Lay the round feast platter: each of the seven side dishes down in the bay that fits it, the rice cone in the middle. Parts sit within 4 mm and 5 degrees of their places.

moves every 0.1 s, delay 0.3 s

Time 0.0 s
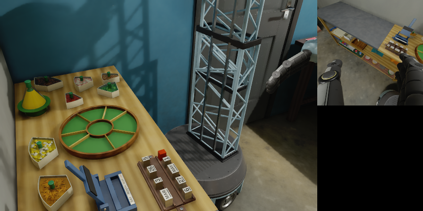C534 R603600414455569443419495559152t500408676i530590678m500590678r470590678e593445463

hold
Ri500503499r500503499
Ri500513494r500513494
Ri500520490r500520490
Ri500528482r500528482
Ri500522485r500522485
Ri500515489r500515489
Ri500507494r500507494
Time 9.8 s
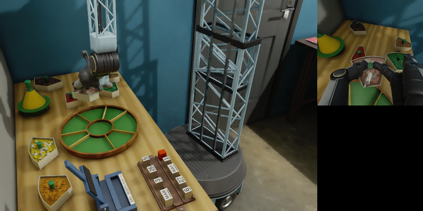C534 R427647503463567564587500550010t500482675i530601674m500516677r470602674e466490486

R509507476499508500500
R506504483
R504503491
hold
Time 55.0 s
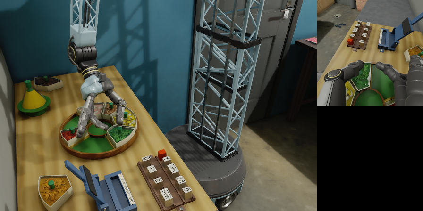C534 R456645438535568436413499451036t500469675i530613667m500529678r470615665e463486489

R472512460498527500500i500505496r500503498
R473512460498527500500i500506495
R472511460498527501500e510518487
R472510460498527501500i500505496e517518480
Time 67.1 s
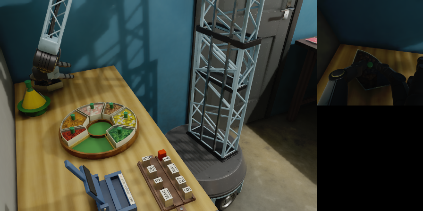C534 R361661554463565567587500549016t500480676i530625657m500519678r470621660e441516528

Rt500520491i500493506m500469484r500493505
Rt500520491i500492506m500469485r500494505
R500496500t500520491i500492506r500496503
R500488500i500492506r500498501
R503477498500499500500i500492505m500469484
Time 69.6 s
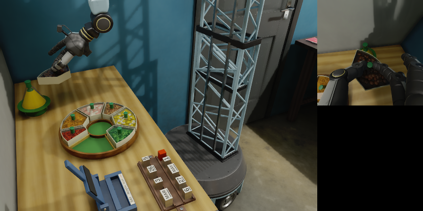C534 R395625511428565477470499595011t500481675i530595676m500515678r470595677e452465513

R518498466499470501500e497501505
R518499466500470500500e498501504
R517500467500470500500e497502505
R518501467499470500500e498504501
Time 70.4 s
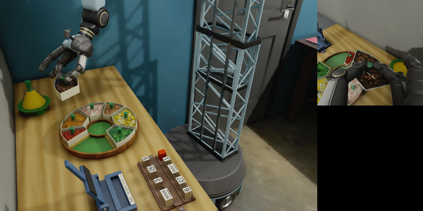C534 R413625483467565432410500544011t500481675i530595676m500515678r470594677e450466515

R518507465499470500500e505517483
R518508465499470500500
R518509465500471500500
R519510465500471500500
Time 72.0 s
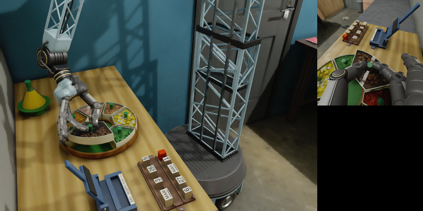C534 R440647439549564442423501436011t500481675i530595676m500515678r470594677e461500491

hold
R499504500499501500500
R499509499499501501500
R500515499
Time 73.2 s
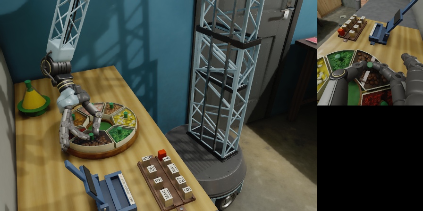C534 R440656438547565440422499437011t500481675i530595676m500515678r470594677e461510492

hold
hold
R500500500t500510496m500483493
R500501500t500501500m500499500
Rt500499500m500501500
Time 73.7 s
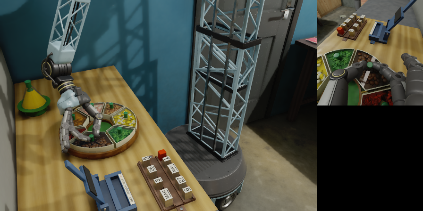C534 R440657438547565440422499438011t500481675i530595676m500515678r470594677e461510492

R500499501
R500493501t500499500
R500485501m500500499
R497475503500501500500t500495499i500502499m500504499r500502499
R492469508500503500500t500491500i500516492m500510500r500516492
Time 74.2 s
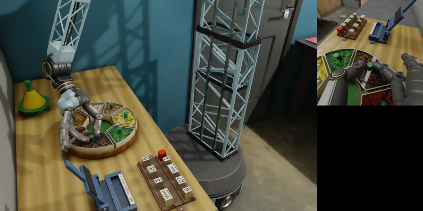C534 R440657438547565440422499438015t500479675i530595676m500518678r470594677e461510492

R482466517500508500500t500488500i500520488m500513500r500523487
R474466526500514500500t500487501i500521486m500513501r500522486
R468468532500520499500i500515489m500510500r500515489
R466471535500523499500t500495500i500511491r500507494
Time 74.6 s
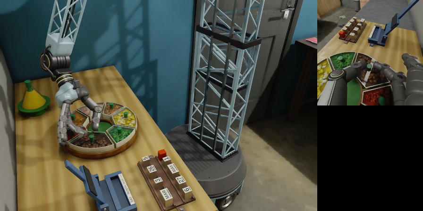C534 R438647440545565438420498440026t500474675i530603673m500523678r470603673e459498493

R464475536500525499500t500498500i500506495m500503500r500505495
R463476536500525500500i500502498r500505496
R463478536500525500500i500505496r500503497
R462479536500525500500
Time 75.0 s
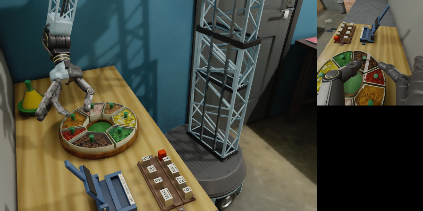C534 R424635453526565428406499465047t500464676i530622660m500534678r470620661e453482504

R462482537500526500500r500505496
R461485537500526500500i500501499r500503497
R461488536500525500500
R460492536500525500500r500505496
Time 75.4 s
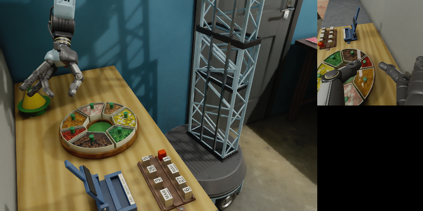C534 R409626468500565424400499500048t500464676i530624657m500535678r470619662e449471515

R458497535500526500500r500505496e495495514
R458502535500526500500e495501511
R458506533500525500500r500504496e495506508
R459510531500523500500e495510506
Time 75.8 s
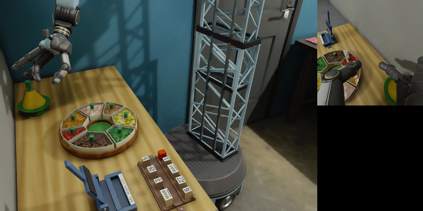C534 R392622483473565429406500535048t500464676i530625657m500535678r470620662e446467523

R464515527501519500500e494516505
R469518523501514501500e494519504
R477518516500508501500e494520504
R485517511500504501500e495519503
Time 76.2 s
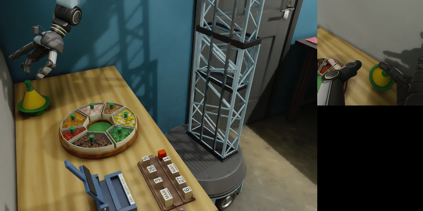C534 R375625497452565441423501563048t500464676i530625657m500535678r470624657e444470527

R492511506e497513502
R497506502
R499502500
hold
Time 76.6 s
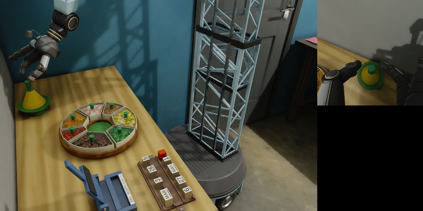C534 R366631503446565446430500571048t500464676i530625657m500535678r470625657e441478529

hold
hold
hold
R500503500t500503500m500497500
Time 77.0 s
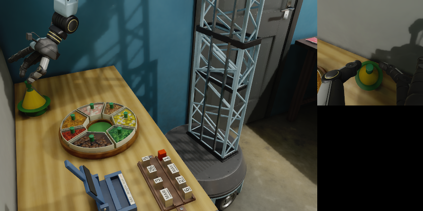C534 R366632503446565447430500571048t500464676i530625657m500535678r470625657e441478529

R500507499t500505500m500495500
R500512499
R500513499t500505500m500495500
R501512500t500505500m500495500
R500510501t500505500
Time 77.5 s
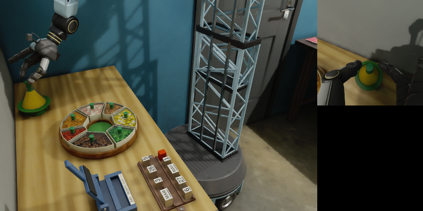C534 R366634503446565447430500571042t500466676i530625657m500532678r470625657e441481529

R500508501t500505500m500495500
R500505500t500505500m500496500
Rt500504500m500496500
Rt500504500m500496500
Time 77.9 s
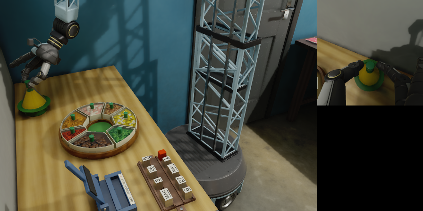C534 R366639503446565447430500571031t500472676i530625657m500526678r470625657e440485529

R500500500t500504500m500496500
Rt500504500m500496500
Rt500504500m500496500
Rt500501500m500499500
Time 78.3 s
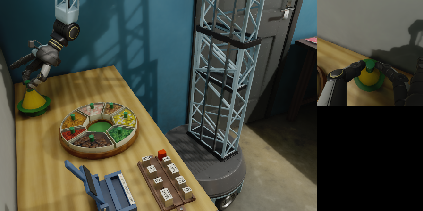C534 R366640503446565447430500571022t500477676i530625657m500522678r470625657e440485529

Rt500508497i500497503m500488495r500496503
Rt500515493i500493506m500476489r500493506
Rt500521490i500493506m500468484r500493506
R501496500t500520491i500492506r500492506
R501489501i500492506r500492506
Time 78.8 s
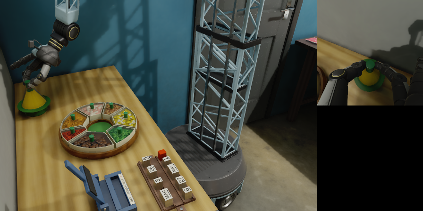C534 R366640503446565447430500571016t500479675i530622659m500518677r470622659e440485529

R505480498i500492506r500492506e505481493
R512474494500500500500i500492505r500492505
R525473487i500492505r500492505
R536474481i500492505r500492505
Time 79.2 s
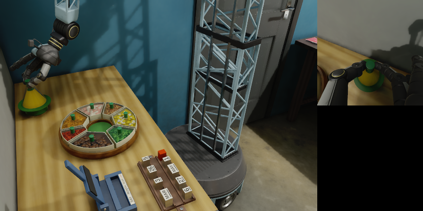C534 R366637503446565447430500571015t500480675i530613667m500518677r470612666e441482529

R546475477i500492505r500492505e518470474
R553477474i500493504r500492504
R557477473
R558478473r500495502e524473472
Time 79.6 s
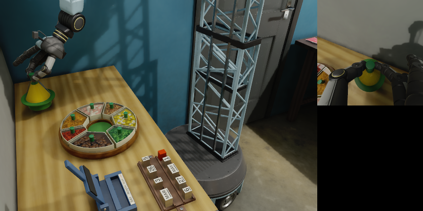C534 R379627496446565447430500571015t500480675i530603673m500518677r470603672e446470521

R558479474e525476472
R559481473e527481470
R561486473500499500500e526486471
R561492473e527493468
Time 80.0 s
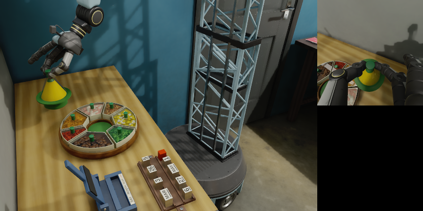C534 R402618486446565447430500571014t500480675i530599675m500518677r470596675e456459509

R560502473i500498500r500498501e525503467
R556510473e522512468
R549518476e518521470
R539524482499499500500i500497501e513528473
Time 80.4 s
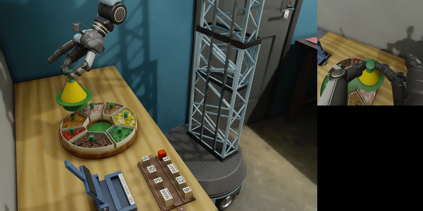C534 R426615474446565447429499571014t500480675i530598675m500518677r470596676e466455496

R526525488
R515524494
R506517497
R502509500
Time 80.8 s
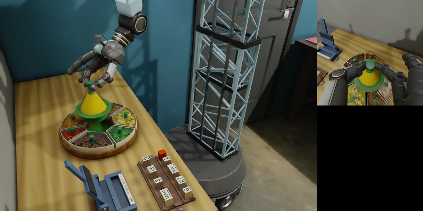C534 R443625466446565446429500570014t500480675i530595676m500518677r470594676e472465485

R500502500
hold
hold
hold
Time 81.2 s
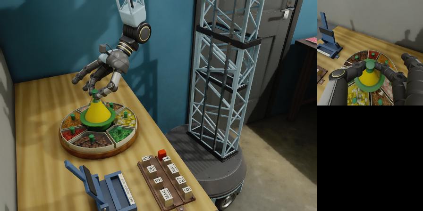C534 R444630465446565446429500570014t500480675i530594676m500518677r470594676e471471484

R501503499501500499500
R501507498502500499500
R501511498
R500512499501500500500
R500511500501500500500
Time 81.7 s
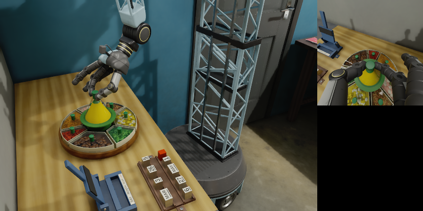C534 R444632465447566446429500570014t500480675i530594676m500518677r470594676e472472483

R500508500
hold
hold
R502502500
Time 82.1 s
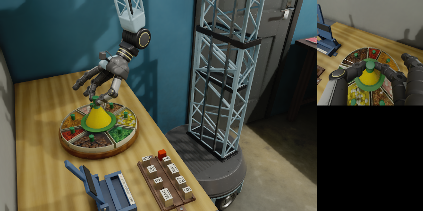C534 R444636464447566447429499570014t500481675i530594676m500518677r470594676e471476483

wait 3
R501502500t500510497m500484494
Rt500499500m500499500
R502501500m500501500
hold
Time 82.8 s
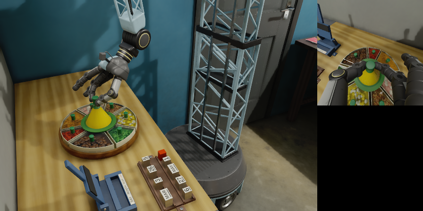C534 R444636464447566447429499570015t500480675i530594676m500519677r470594676e471476483

Rt500499500
R501500501m500499500
R504495504t500494500i500502499m500503500r500502499
R509490508t500490501i500514493m500509500r500515492
R515483515t500487501i500520489m500514500r500520489
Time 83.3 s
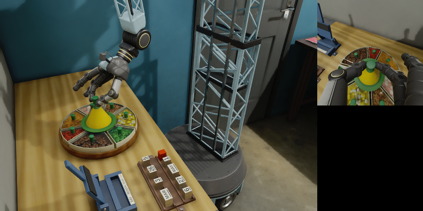C534 R444636465447567447429499570020t500479675i530594676m500521678r470594676e471476483

R521479522t500489501i500517490m500511500r500522486
R526474528i500515489m500506500r500516489e503483502
R531472532i500512491r500511491e504484501
R532474532e502488502
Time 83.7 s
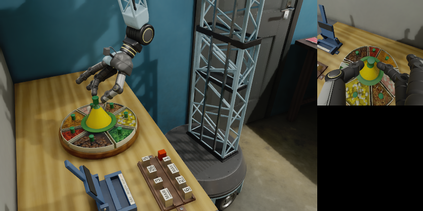C534 R450631470447567448429499570042t500468676i530611667m500533678r470613667e471472484

R529479530t500498500i500506496r500502498e500494502
R522486524r500505496e499502502
R517492518i500501499r500505496e498503500
R511497511r500504496e498505500
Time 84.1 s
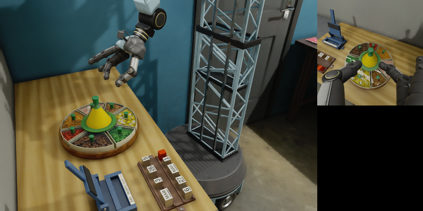C534 R462620482447567448429499570047t500464676i530624658m500535678r470620661e472466484

R506499506i500502498e500505499
Rr500502498
Rr500504496
hold
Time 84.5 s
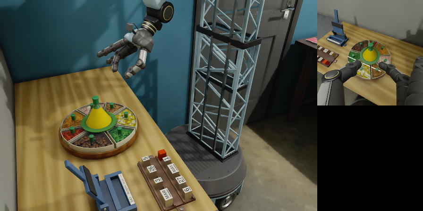C534 R467618487447567447429499570048t500463676i530622659m500535678r470622659e472468484

hold
hold
Rr500503498
hold
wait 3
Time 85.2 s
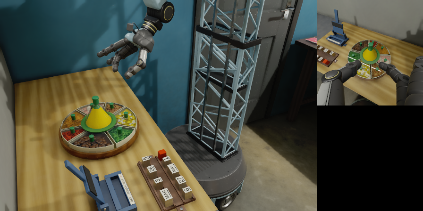C534 R467618487447567447429499570048t500463676i530622659m500535678r470623658e472468484

hold
hold
hold
hold
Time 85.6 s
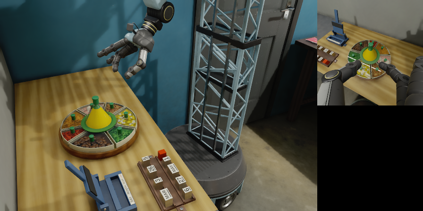C534 R467618487447567447429499570048t500463676i530622659m500535678r470624657e472468484

hold
hold
hold
hold
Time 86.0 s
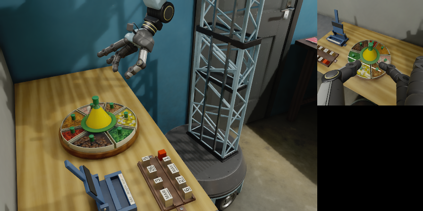C534 R467618487447567447429499570048t500463676i530622659m500535678r470625657e472468484

done
